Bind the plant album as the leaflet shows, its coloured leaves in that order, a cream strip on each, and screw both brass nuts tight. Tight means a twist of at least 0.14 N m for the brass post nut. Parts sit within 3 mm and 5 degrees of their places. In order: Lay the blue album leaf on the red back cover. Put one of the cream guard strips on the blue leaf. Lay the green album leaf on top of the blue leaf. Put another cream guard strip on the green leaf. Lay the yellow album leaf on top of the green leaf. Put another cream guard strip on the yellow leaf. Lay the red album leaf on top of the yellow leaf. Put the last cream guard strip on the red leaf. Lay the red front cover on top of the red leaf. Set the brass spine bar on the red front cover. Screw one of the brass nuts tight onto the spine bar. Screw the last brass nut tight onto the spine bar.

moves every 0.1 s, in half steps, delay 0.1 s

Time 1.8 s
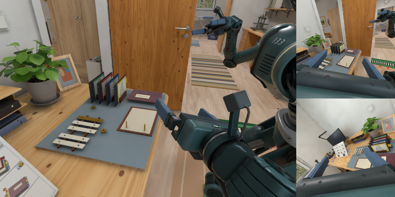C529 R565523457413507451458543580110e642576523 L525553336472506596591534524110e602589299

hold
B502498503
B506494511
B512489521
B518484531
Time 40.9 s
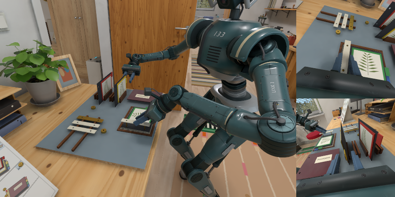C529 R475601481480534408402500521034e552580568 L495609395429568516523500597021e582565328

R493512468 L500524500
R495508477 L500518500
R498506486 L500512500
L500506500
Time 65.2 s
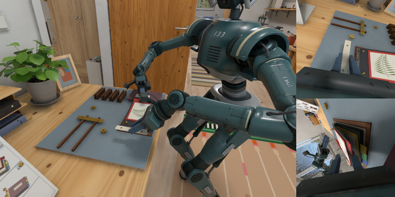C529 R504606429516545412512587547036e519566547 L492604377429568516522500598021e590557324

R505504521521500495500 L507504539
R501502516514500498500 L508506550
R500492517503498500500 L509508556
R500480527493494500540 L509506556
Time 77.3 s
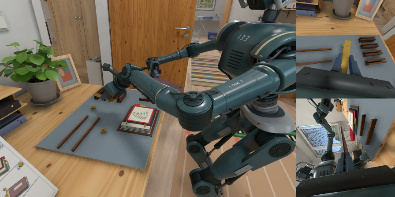C529 R521595484517509402488599507003e583569547 L456596424438569536550500586021e536561345

hold
hold
R500500493500504500500 L506500492500498500500
R498498482500512500500 L516502482500496500500
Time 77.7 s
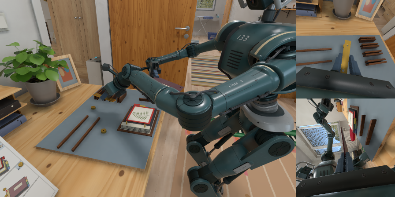C529 R520595484517509402488599507003e583569547 L456596424438569536550500587021e536561345

R497498470500522500500 L525504469500494500500
R495496459500528500500 L533504454500492500500
R495496452500532500500 L539504449500492500500
R496496450502534501500 L540506447500492500500
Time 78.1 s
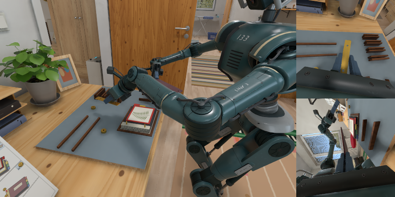C529 R520594476499509400489599509003e589568550 L462597416436569533545500589021e539562338

R496498450502534501500 L540506447500490500500
R496498450500534500500 L540506447500490500500
R495498452500534500500 L540506447500490500500
R497500453502534501500 L541506446500490500500
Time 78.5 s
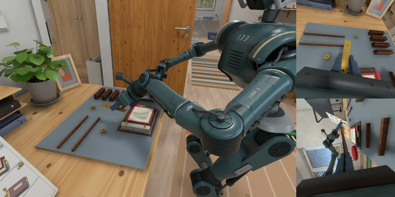C529 R519594465473510404492599513003e596568553 L472598404433569528539500592021e547563326

R497500453502534501500 L540506447500490500500
R497502453502534501500 L540506447500490500500
R497504453502534501500 L540508447498490499500e539482456
R497504453500534500500 L538506446498490499500e539482459
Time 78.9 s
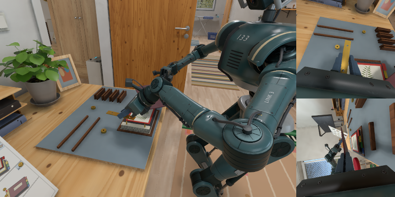C529 R518594454449512415495599516003e600571552 L481599392431569523532500595021e556563316

R497504453499536502500 L541506446501490498500e545486461
R498504454500536503500 L540508447500490500500e546484464
R499504457502534501500 L533510457500492500500
R499506457502534501500 L525516469500494500500
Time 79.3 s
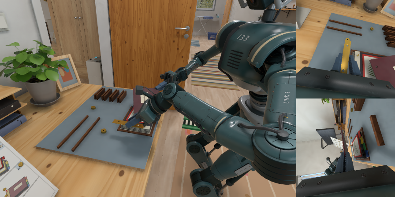C529 R517595444428512432499598518003e599582545 L489601381430569517524500597021e565559307

R499508457502534501500 L514516480
R501506461500530500500 L506512492
R501504471500522500500 L501508498
R500504483500514500500
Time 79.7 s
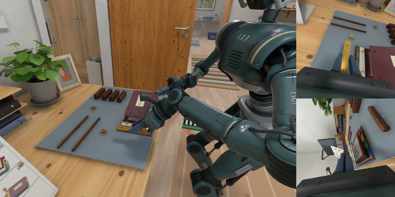C529 R517596435413512451504598518003e598597531 L492604377429569516522500597021e570558305

hold
R500500497
hold
hold
R500500497
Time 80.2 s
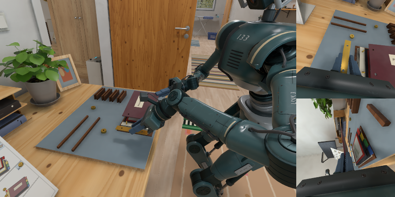C529 R517597434412512455505598518003e598600525 L492604377429569516522500597021e570558305

R497502493
R497506488500500503500
R496508482
R495508479
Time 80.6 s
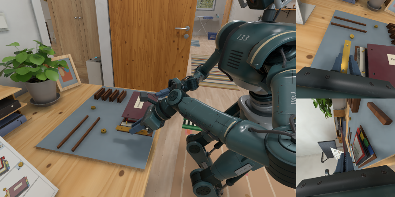C529 R516597432411512455504598519003e598601524 L492604377429569516522500597021e570558305

R494510484
R495510489
R499512494
R500510497
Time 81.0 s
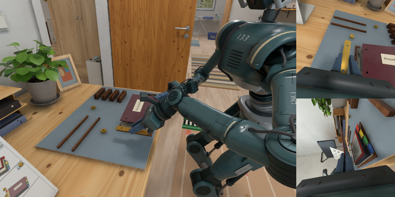C529 R515600429411512455503598519003e597603520 L492604377429569516522500597021e570558305

R500510500
R500512500
R500514500
R502510501
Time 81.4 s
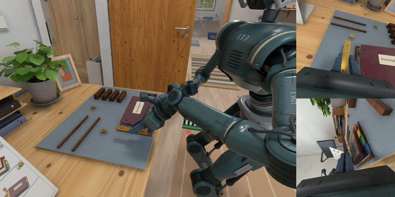C529 R515602428411511455503598518003e599604519 L492604377429569516522500597021e570558305

R502506501
hold
hold
R499502502
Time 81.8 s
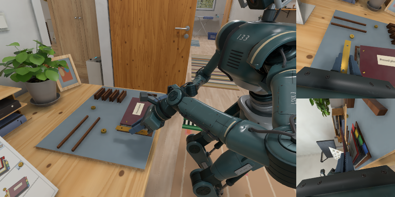C529 R515604428411511455503598518003e600604519 L492604377429569516522500597021e570558305

hold
hold
R500502500
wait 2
R500502500501500498537
hold
R498500503501500496500
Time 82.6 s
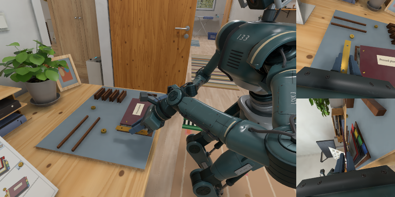C529 R515604428411511455503598518012e600604519 L492604377429569516522500597021e570558305

R497498505497502490500
R494498508496502482500
R492500511493502475500
R491500516494502474500
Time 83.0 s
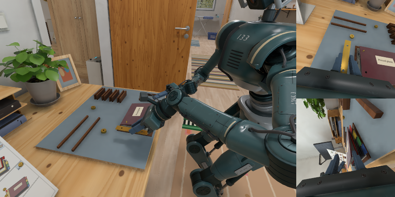C529 R514604430413519455513598516040e597603520 L492604377429569516522500597021e570558305

R495500521499502477500
R498502523503502482500 L501500506
R501502523504500488500 L502500514
R502500521504500491500 L503502530
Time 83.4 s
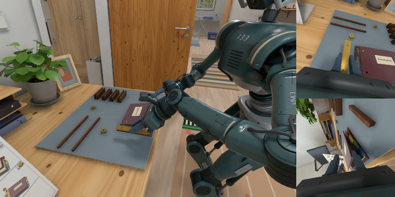C529 R513604434416533456529595515040e592599525 L492604378429569516522500597021e569558305

R501500516 L506504546
R498498513502500497500 L509506556501498498500
R494494515 L510506559
R485488528 L508506550
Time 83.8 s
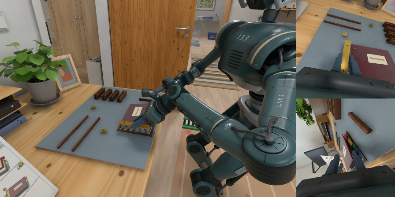C529 R513604438418537457533593517040e591596528 L494605388430569516522499598021e564563310

R476482547 L506504533
R470474562 L502502518
R466470569 L501500508
R464470570
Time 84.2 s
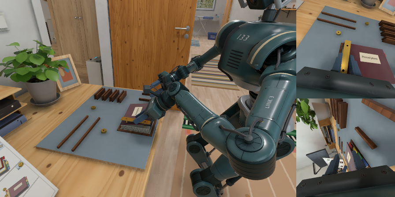C529 R508600449418537457533593517040e591589536 L494606395430569516522499598021e559568316

R468474566
R474478553
R482486536
R489492519
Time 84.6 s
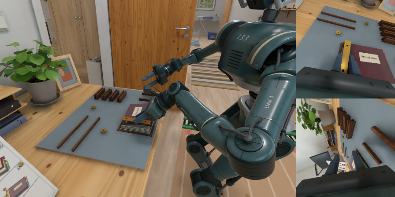C529 R501594462418537457533593517040e591578545 L495606395430569516522499598021e559568316

hold
hold
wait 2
R502504494500504497500
R505508486502510494500
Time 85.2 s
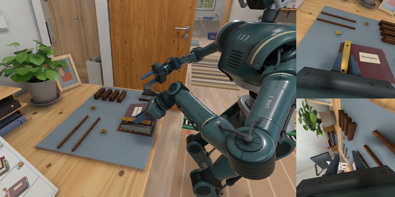C529 R500594463418537457533593517040e592576547 L495606395430569516522499598021e559568316

R507514476505516486500 L500498500
R510520465505522479500 L500496500
R511522461505526476500 L500496500
R512524459506526477500
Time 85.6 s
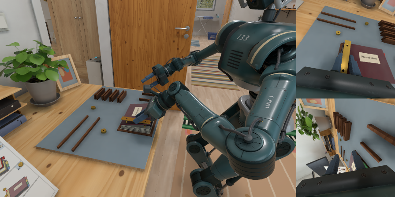C529 R502597458417546468544589515040e586582540 L495606395430569516522499598021e559568316

R515522459507526476500 L500498500
R515522459506526475500
R513522460506526477500
R514522463507522480500
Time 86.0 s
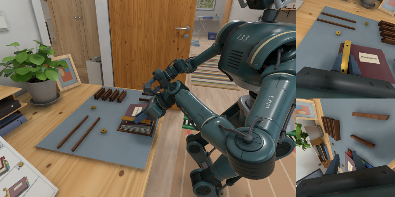C529 R505602449423562486562578508040e575590523 L495605395430569516521499598021e559567316

R513522465505514486500
R508520471502508494500
R504514481500504497500
R501510488
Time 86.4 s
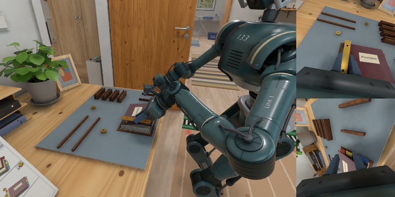C529 R507606442429570497570571503040e570593510 L495605395430569516522499598021e559567316

hold
hold
R500500500
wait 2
R500500497
R499502494
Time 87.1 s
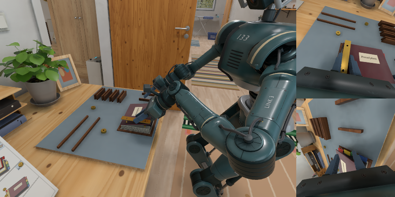C529 R507608440429571497571571502040e570594509 L495605395430569516522499598021e559567316

R496502492
R494502488
R497502488
R500502490
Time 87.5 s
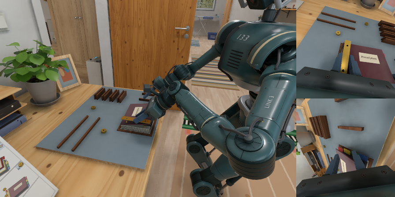C529 R506608438429571497571571502040e569594507 L495605395430569516522499598021e559567316

R503500492
R506500495
R506500495
R506500495
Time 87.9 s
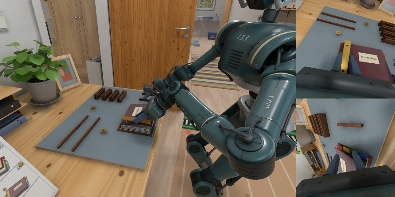C529 R507608436429571498570571502040e569594505 L495605395430569516522499598021e559567316

R506498495
R508498496
R508498496
R505500496
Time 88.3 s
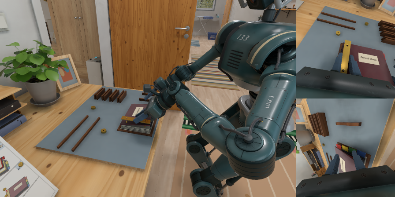C529 R508608435429571497571571502040e569595505 L495605395430569516522499598021e559567316

R502500497
R502500497
hold
hold
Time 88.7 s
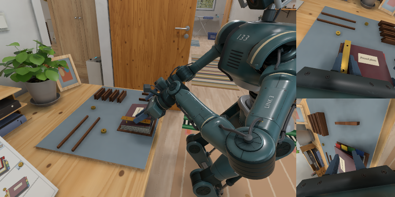C529 R509608435429571498571571502040e569595504 L495605395430569516522499598021e559567316

hold
R500500500
hold
R500502503
R500504503e497496508
R501504506
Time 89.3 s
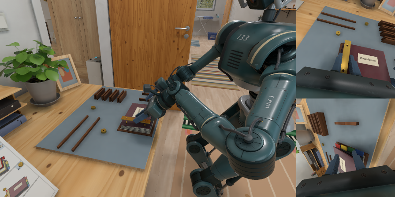C529 R509608435429571497571571502040e569595504 L495605395430569516522499598021e559567316

R503502510
R503500512
R502498514
R502500511
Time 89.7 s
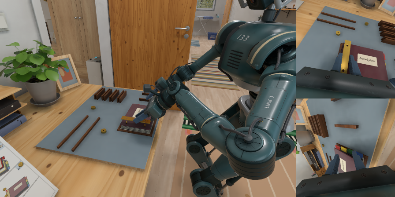C529 R510608437429571497570571502040e569594507 L495605395430569516522499598021e559568316

R501500508 L500500500498500499500
hold
hold
hold
R503494507 L500500500
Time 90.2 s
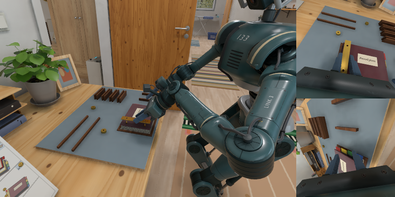C529 R510608439429571497571571502040e570594508 L495605395430570515522500598021e559568316

R506486516 L500502500
R508476530 L500506500e500496497
R510466544 L500508500502500501500
R517460559 L500510497
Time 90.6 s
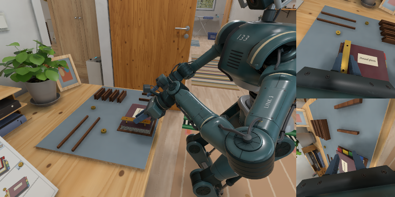C529 R511605442429571497571571502040e570593511 L495606395430570516522500598021e559567316

R521460567 L501512498
R523462568 L500510500
R523464563 L500510500
R518474547 L500508500
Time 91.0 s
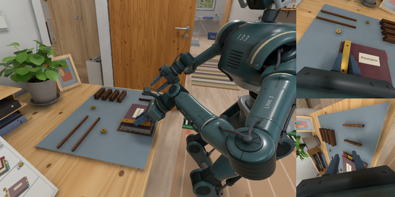C529 R516597456429571497570571503040e575589524 L495608395430569516522499598021e560568316

R511484530 L500506500499500502510
R504492515 L500504500500500500508
L500500500500500500500
hold
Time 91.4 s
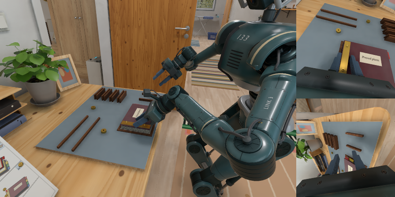C529 R519593464429571497571571503040e578586530 L495610395430569516522499598031e560569316

hold
hold
hold
L500492500
L500482500
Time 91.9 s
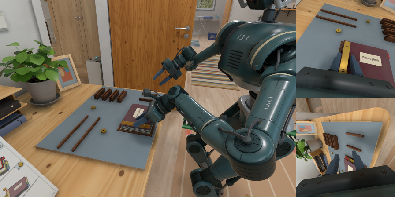C529 R519593464429571497571571503040e578586530 L495610395429569516522500598029e560569316

L494474501501496496500
L489474502503490492507
L479482505504482488500
L474492506506476485500
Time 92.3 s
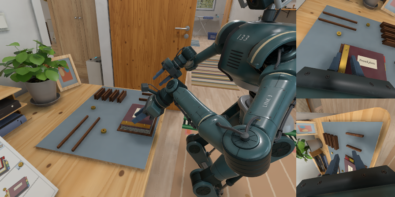C529 R519593464429571497571571503040e578586530 L493604395431572513516497599036e558567317

L473498507508474481500
L471500509507472480500
L471500509507472480500
L471500509508472481500
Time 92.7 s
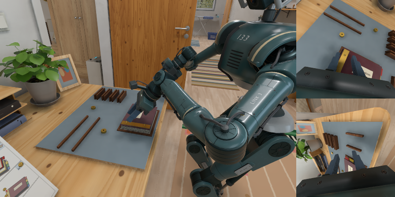C529 R519593464429571498571571503040e578586530 L486604397441580504495491599036e550568325

L471500506508472481500e469494540
L470500508507472480500
L471500509507472480500
L473500510508472481500
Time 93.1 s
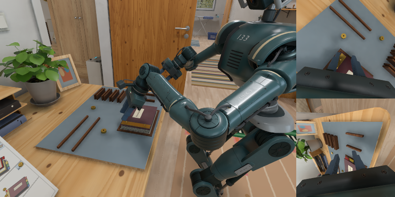C529 R519593464429571498571571503040e578586530 L480604399454589498472488595036e543568335

L473500510508474481500
L471500509508474481500
L471500509506472482500
L473498510506472482500
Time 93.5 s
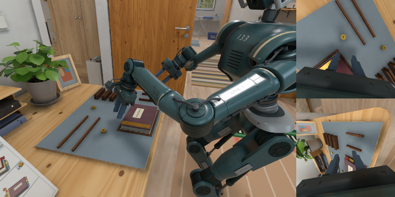C529 R519593464429571498571571503040e578586530 L474604401468595495451488586036e538567345

L473498510508472481500
L473500510508472481500
L479504509508474481500
L486510510507474483500
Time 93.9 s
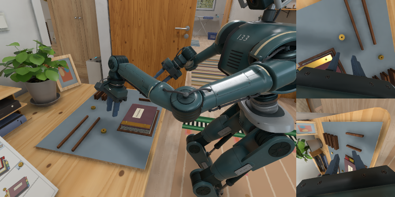C529 R519593464429571498571571503040e578586530 L468604403484599496432492573036e533563356

L494518505507474483500
L500524503507476483500
L502520501504482488500
L500510500502488494500
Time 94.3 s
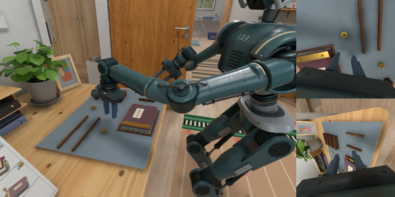C529 R519593464429571497571571503040e578586530 L467608404498600500419499559036e532561365

L502504501
hold
hold
hold
B501500499
